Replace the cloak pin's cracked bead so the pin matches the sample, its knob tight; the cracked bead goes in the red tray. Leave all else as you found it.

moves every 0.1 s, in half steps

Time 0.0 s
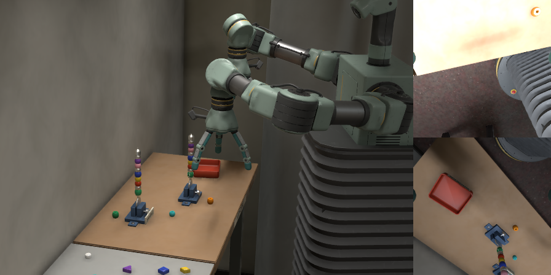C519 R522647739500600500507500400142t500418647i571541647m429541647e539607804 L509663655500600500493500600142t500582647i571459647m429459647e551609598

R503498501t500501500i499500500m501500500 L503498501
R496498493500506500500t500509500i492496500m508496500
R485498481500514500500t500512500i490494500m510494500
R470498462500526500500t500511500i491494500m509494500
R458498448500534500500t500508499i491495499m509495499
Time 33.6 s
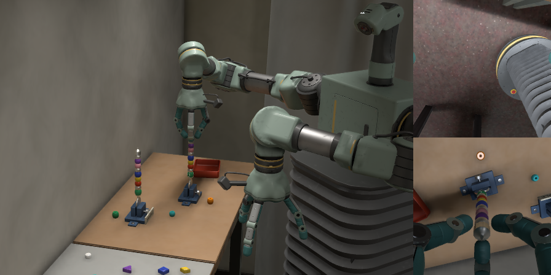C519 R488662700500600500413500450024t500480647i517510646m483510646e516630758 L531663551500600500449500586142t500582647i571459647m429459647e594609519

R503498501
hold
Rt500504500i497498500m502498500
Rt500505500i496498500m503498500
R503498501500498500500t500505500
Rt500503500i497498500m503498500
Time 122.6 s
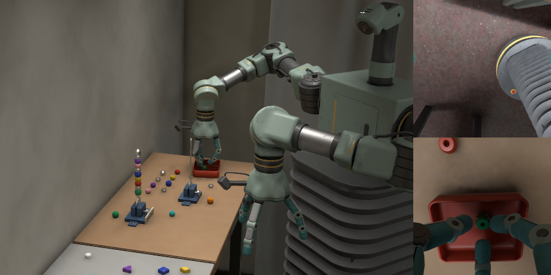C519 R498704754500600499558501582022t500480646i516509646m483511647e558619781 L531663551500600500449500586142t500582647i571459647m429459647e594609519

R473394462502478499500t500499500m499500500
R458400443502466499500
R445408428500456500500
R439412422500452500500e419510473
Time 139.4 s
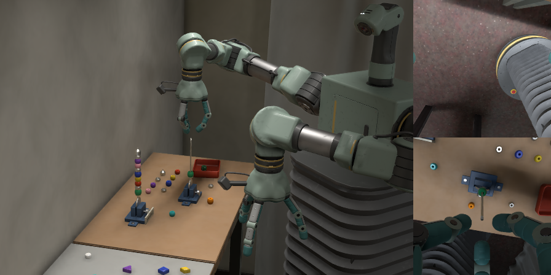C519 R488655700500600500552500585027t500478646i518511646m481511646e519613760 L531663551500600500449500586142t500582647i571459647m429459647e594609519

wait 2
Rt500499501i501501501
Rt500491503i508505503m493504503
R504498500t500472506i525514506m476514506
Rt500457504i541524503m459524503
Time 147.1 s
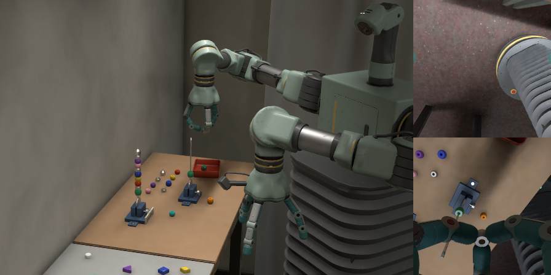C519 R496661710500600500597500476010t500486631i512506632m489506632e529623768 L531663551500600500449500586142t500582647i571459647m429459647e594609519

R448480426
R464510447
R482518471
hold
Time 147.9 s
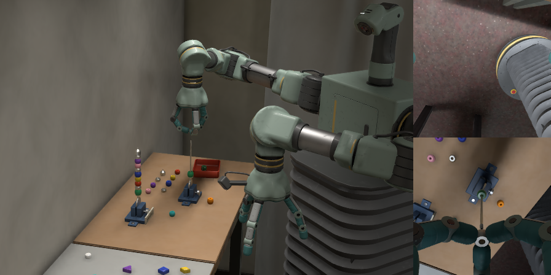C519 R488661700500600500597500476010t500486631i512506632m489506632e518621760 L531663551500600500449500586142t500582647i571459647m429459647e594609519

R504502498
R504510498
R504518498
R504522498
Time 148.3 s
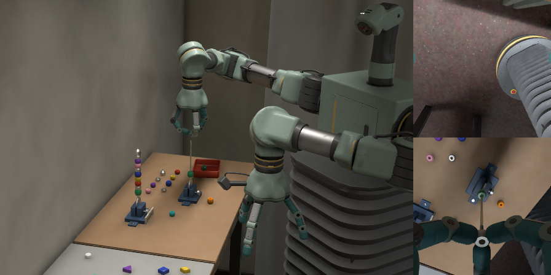C519 R488662699500600500597500476010t500487631i512506632m489506632e518621760 L531663551500600500449500586142t500582647i571459647m429459647e594609519

R502530499
R502544499
R503566501
R503590501
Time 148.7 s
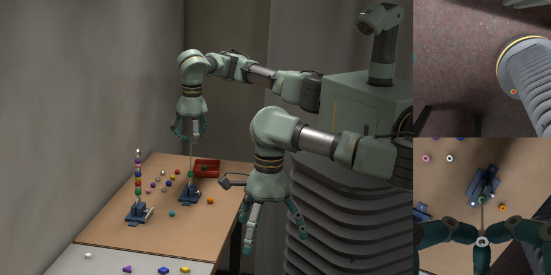C519 R488667699500600500597500476010t500487631i512506632m489506632e519622761 L531663551500600500449500586142t500582647i571459647m429459647e594609519

R504596500
R504590498
R504566498
hold
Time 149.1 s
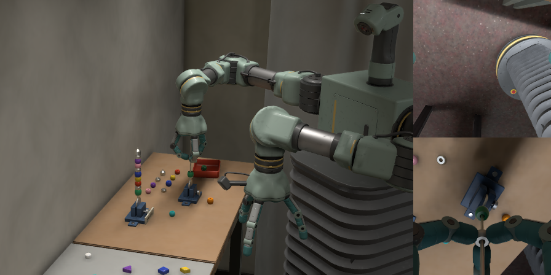C519 R488682699500600500597500477010t500487631i512506632m489506632e520625762 L531663551500600500449500586142t500582647i571459647m429459647e594609519

hold
hold
R503498501
hold
Rt500507496i486494491m513494491
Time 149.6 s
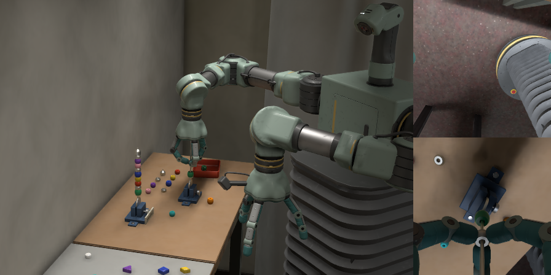C519 R488685699500600500597500476010t500487631i512506632m489506632e520625762 L531663551500600500449500586142t500582647i571459647m429459647e594609519

Rt500502498i495498497m505498497
R502496499500498500500t500499500i501500500m499500500
Rt500498500i502501500m498501500
R502494499500500500500t500497500i502501500m498501500
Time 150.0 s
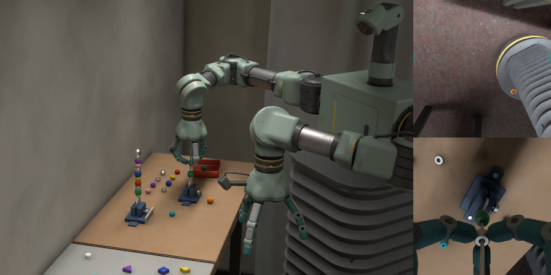C519 R488685699500600500597500477014t500484632i514507632m487507632e520625762 L531663551500600500449500586142t500582647i571459647m429459647e594609519

R502478499t500496499i503502499m497502499
R503456501t500495500i505503500m494503500
R504422500i504503500m495503500
R503394501t500498501
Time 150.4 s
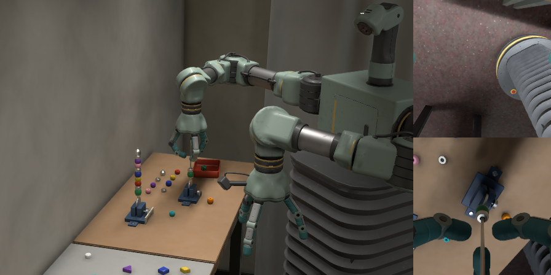C519 R488679700500600500597500477025t500479632i518510632m482510632e520625762 L531663551500600500449500586142t500582647i571459647m429459647e594609519

R504372503
R501366511500502500500
R493390542
R483426578
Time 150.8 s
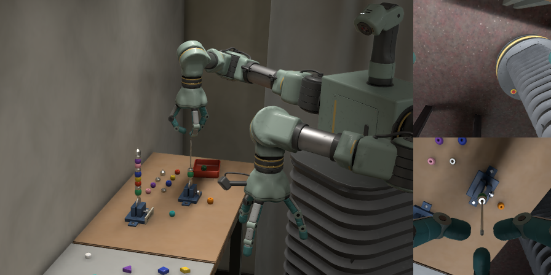C519 R488661701500600500597500476026t500479632i519511632m481510632e519621761 L531663551500600500449500586142t500582647i571459647m429459647e594609519

R474466612500500500500
R471498627
R470526630
R471550623
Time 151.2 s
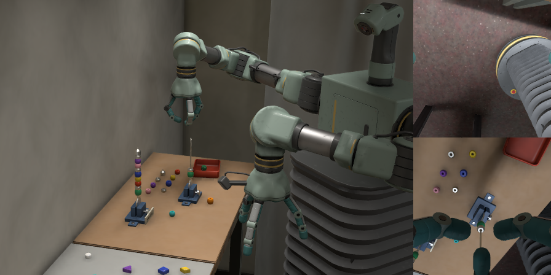C519 R482660722500600499597500476026t500479632i519511632m481510632e529623768 L531663551500600500449500586142t500582647i571459647m429459647e594609519

R473572613
R477586604e549520528 Le496500502
R480600593
R483608582
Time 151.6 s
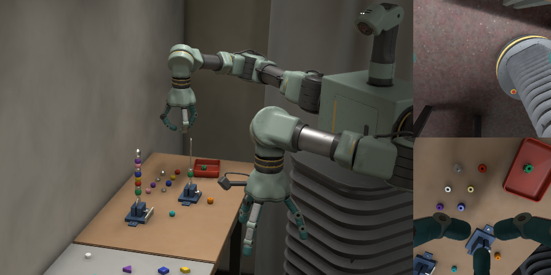C519 R478673738500600500597499476026t500479632i519511632m481510632e537625774 L531663551500600500449500586142t500582647i571459647m429459647e594609519

R486618567
R490624553
R493630538
R497628524
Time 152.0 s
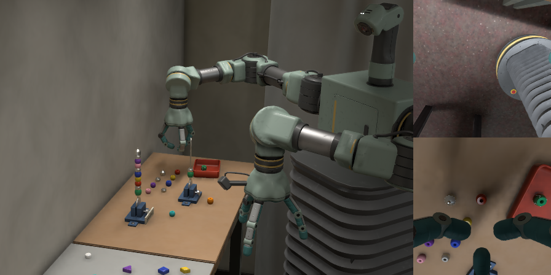C519 R476693746501600500597499476026t500479632i519511632m481510632e540627775 L531663551500600500449500586142t500582647i571459647m429459647e594609519

R500608512
R502582504
R503548501
hold
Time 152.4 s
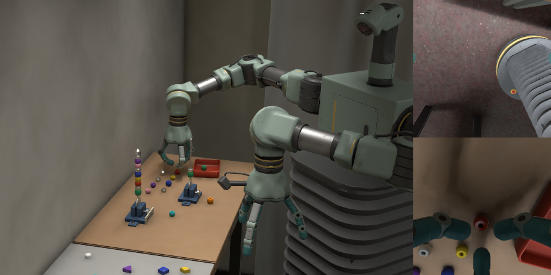C519 R476706747500600500597500476026t500479632i519511632m481510632e539628774 L531663551500600500449500586142t500582647i571459647m429459647e594609519

R502506499
hold
hold
hold
R502510499
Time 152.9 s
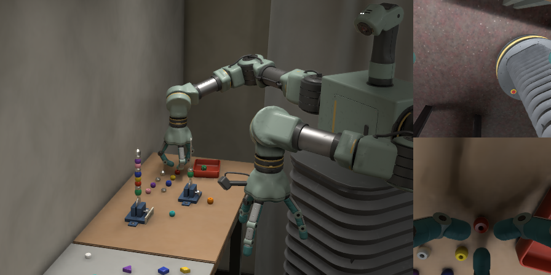C519 R476707747500600500597500476026t500479632i519511632m481510632e538628774 L531663551500600500449500586142t500582647i571459647m429459647e594609519

R499522498
R501534497
R502534499
R503526501
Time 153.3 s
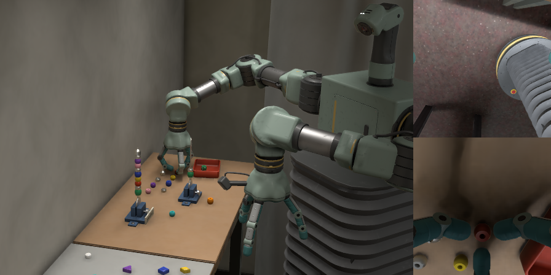C519 R476711747500600500597500476026t500479632i519511632m481510632e537628773 L531663551500600500449500586142t500582647i571459647m429459647e594609519

hold
hold
hold
hold
Rt500506500i496498500m504498500
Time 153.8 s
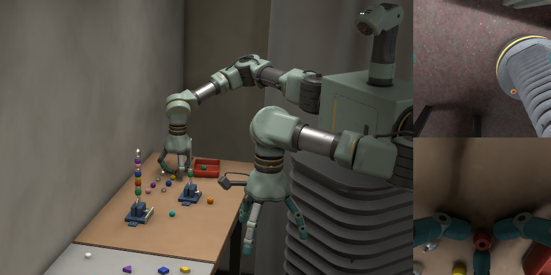C519 R476714747500600500597500476026t500479632i519511632m481510632e536628773 L531663551500600500449500586142t500582647i571459647m429459647e594609519

hold
Rm504498500
Rt500504500i496498500m504498500
Ri496498500m504498500
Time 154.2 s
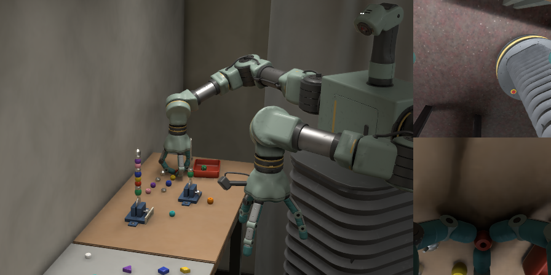C519 R476714747500600500597500476015t500485632i514508632m486508633e536628773 L531663551500600500449500586142t500582647i571459647m429459647e594609519

Rt500501500i500500501m500500501
Rt500503497i494497496m506497496
Rt500508493i488493490m512493490
Rt500511492i483490486m517490486
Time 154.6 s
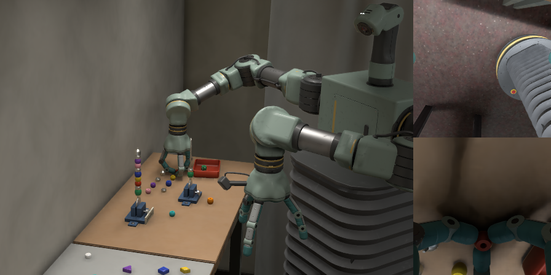C519 R476714747500600500597500476012t500487631i513507631m487507631e536628773 L531663551500600500449500586142t500582647i571459647m429459647e594609519

Ri485491488m516491487
R504486498m516492488
R504466498e507506501
R504434498
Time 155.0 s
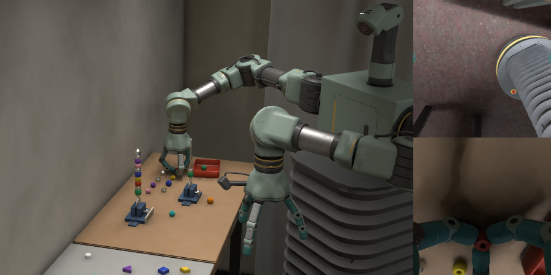C519 R476712747500600500597500476011t500487631i513507631m487506631e537628773 L531663551500600500449500586142t500582647i571459647m429459647e594609519

R504400498
R504374495
R507358487
R511354474
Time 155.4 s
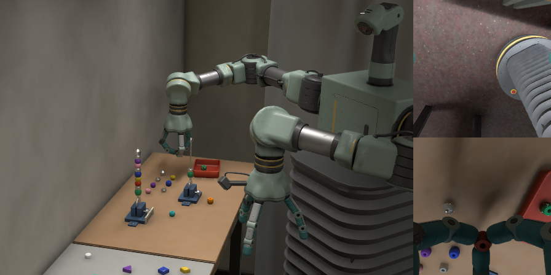C519 R476693746500600500597500476011t500487631i513507631m487506631e540628775 L531663551500600500449500586142t500582647i571459647m429459647e594609519

R514356458
R518364440
R522372424
R526384410
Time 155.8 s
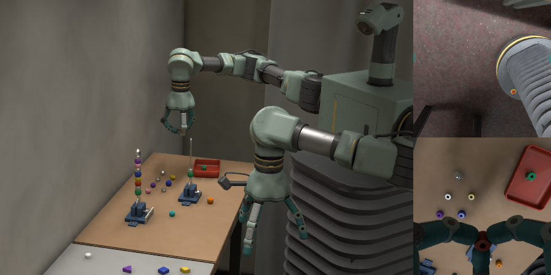C519 R478673737499600500597501476011t500487631i513507631m487506631e539625774 L531663551500600500449500586142t500582647i571459647m429459647e594609519

R531394399
R535410388
R537428375
R538450368
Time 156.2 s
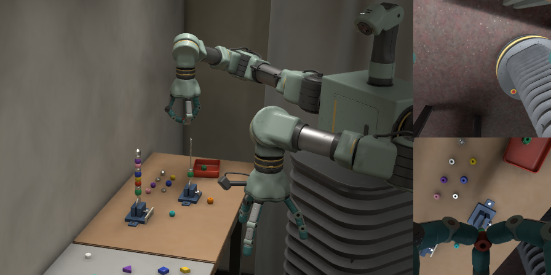C519 R483659720499600500597501476011t500487631i513507631m487506631e530623769 L531663551500600500449500586142t500582647i571459647m429459647e594609519

R539472363
R534496379e434486445
R528518410e452492458
R520524444e473494476
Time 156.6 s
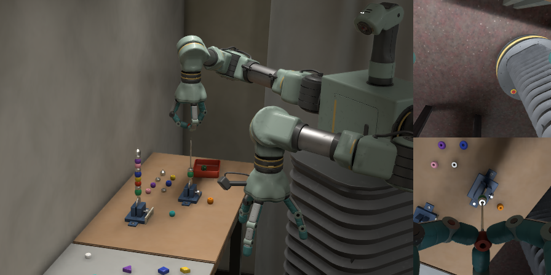C519 R487659702500600500597500476011t500487631i513507631m487506631e520621761 L531663551500600500449500586142t500582647i571459647m429459647e594609519

R512518473m516494489
hold
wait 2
R502498499
R502500499
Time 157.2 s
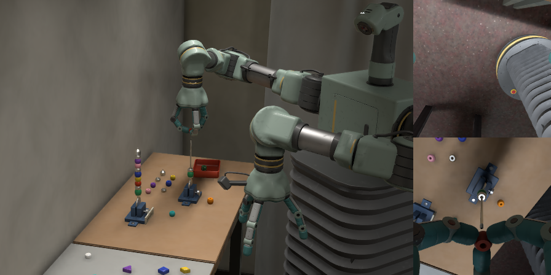C519 R488661700500600500597500476011t500487631i513506631m488507631e518621760 L531663551500600500449500586142t500582647i571459647m429459647e594609519

R502508499
R502516499
R502522499i485493489
R502524499
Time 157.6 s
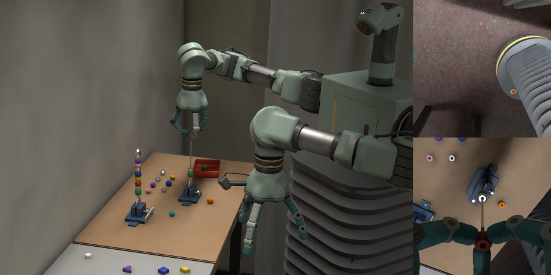C519 R488663699500600500597500476011t500487631i513506631m488507631e519621761 L531663551500600500449500586142t500582647i571459647m429459647e594609519

R502534499
R502550499
R502574499
R504594498
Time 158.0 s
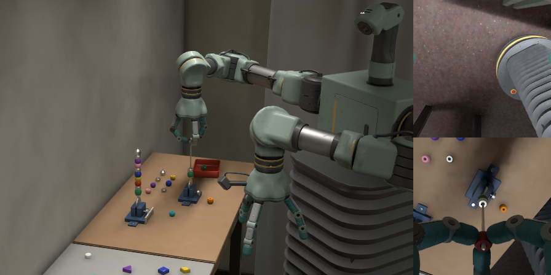C519 R488670700500600500597500476011t500487631i513507631m488507631e519623761 L531663551500600500449500586142t500582647i571459647m429459647e594609519

R504596498
R504582498
R504552498
hold
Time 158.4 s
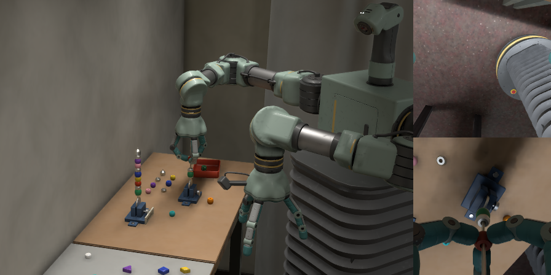C519 R488684699500600500597500476011t500487631i513507631m488507631e520625762 L531663551500600500449500586142t500582647i571459647m429459647e594609519

hold
hold
hold
R502498499500498500500t500507496i488495492m512494492
Rt500502499i495498498m504498498
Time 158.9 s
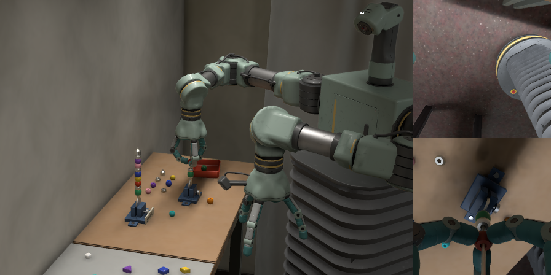C519 R488685699500600500597500476011t500487631i513507631m488507631e520626762 L531663551500600500449500586142t500582647i571459647m429459647e594609519

Rt500499500i501500500m499500500
R504494498t500498500i501501500m499501500
R504478500501502502500t500497499i502501499m498502499
R504454500t500496499i503502499m497502499
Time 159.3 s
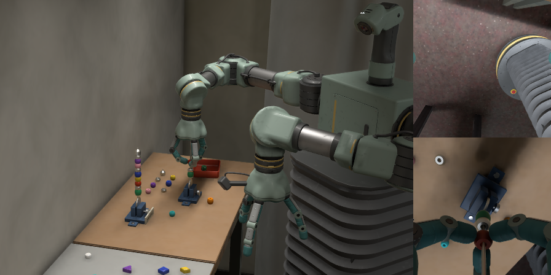C519 R488685699500600500597500477016t500485631i515508632m486508632e520626762 L531663551500600500449500586142t500582647i571459647m429459647e594609519

R503418501t500494500i504503500m496503500
R503388501t500496501i503502501m497502501
R502368504t500497502
R498366513i500501501m499501501
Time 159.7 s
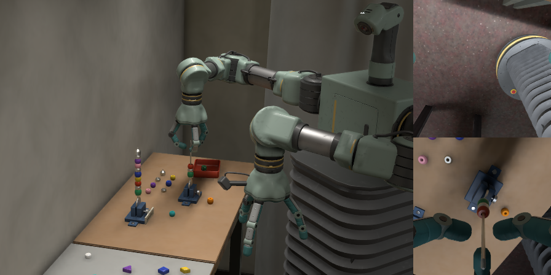C519 R488671700499600500597501476025t500479632i518510632m482510632e520623762 L531663551500600500449500586142t500582647i571459647m429459647e594609519

R485394544
R471434580
R458484607
R452526617
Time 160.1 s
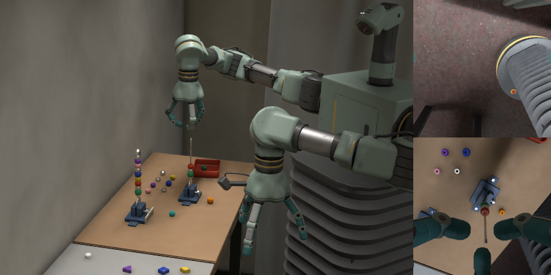C519 R484658709499600500597500476026t500479633i518511632m482511632e523621764 L531663551500600500449500586142t500582647i571459647m429459647e594609519

R455562611
R459586600
R466604584
R470616571
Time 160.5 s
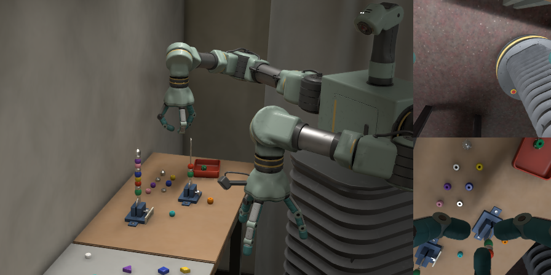C519 R477670725500600500597500476026t500479633i518511632m482511632e530624770 L531663551500600500449500586142t500582647i571459647m429459647e594609519

R479626557e517514511
R484630545e507516505
R490634533
R494630519
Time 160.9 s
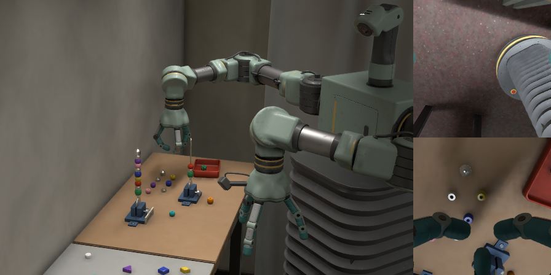C519 R473690734500600500597500476026t500479633i518511632m482511632e533626771 L531663551500600500449500586142t500582647i571459647m429459647e594609519

R499612510
R499586503
R501552502
hold
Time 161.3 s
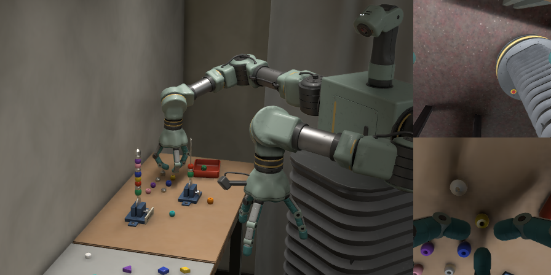C519 R472706735500600500597500476026t500479633i518511632m482511632e531627770 L531663551500600500449500586142t500582647i571459647m429459647e594609519

hold
hold
R504496498
hold
R504504498
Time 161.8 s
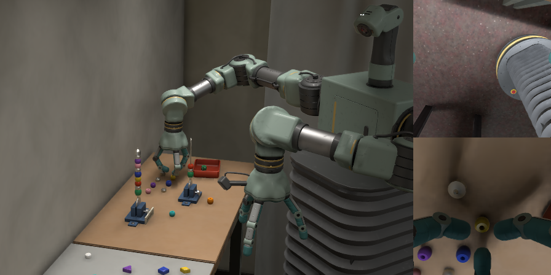C519 R473707735500600500597500476026t500479633i518511632m482511632e531627770 L531663551500600500449500586142t500582647i571459647m429459647e594609519

R504516498
R504530498
R502536499
R502530499
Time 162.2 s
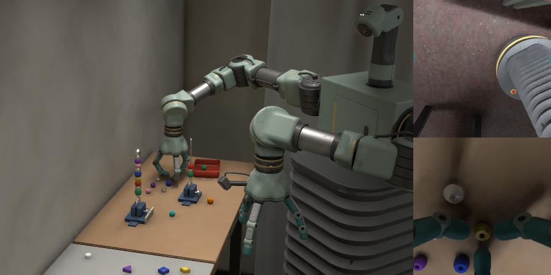C519 R473712735500600500597500476026t500479633i518511632m482511632e530628769 L531663551500600500449500586142t500582647i571459647m429459647e594609519

R502518499
R502506499500500500500
hold
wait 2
Rt500506500i496497500m504498500
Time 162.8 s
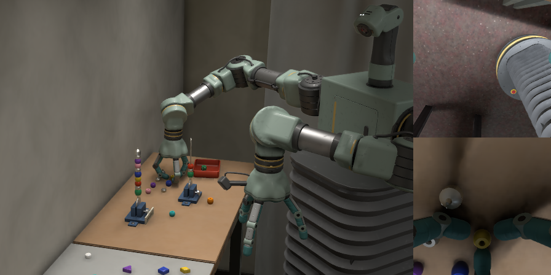C519 R473714735500600500597500476026t500479633i518511632m482511632e529628769 L531663551500600500449500586142t500582647i571459647m429459647e594609519

hold
Rm504497500
Rt500504500i496498500m504497500
Rt500504500i496498500m504497500
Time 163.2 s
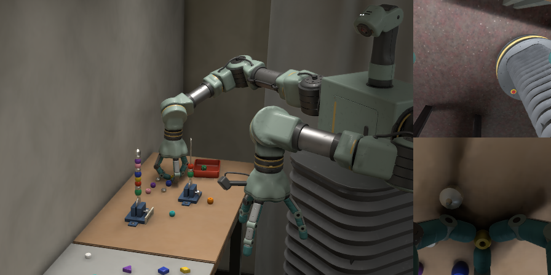C519 R473714735500600500597500476017t500484633i515508632m486508632e529628769 L531663551500600500449500586142t500582647i571459647m429459647e594609519

Rt500501500i498499500m504498500
Rt500501498i496498497m504498497
Rt500506494i490494492m510494492
Rt500512491i484491487m515491487
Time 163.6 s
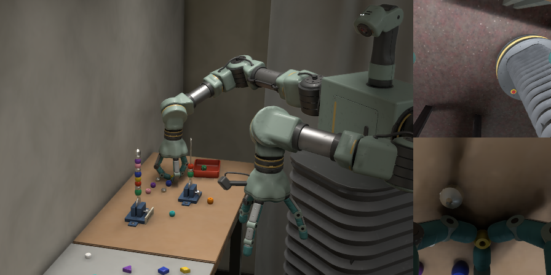C519 R473714735500600500597500476013t500485633i513507633m488507632e529628769 L531663551500600500449500586142t500582647i571459647m429459647e594609519

Ri484491487m516491487
R504486498m515492488
R504466498
R504432498
